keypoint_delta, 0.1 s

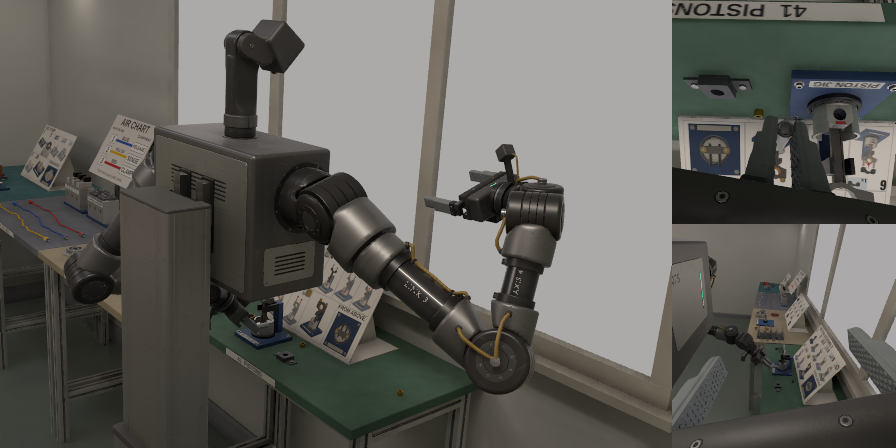R 241 301 1403, -57 7 82, 76 -33 56, 110. L -179 842 1954, 56 71 42, -49 -13 86, 13. Base. Camera 920, 2 26 96, 100 -6 0

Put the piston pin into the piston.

R501500500 L474518530494513485485506510 B500500500
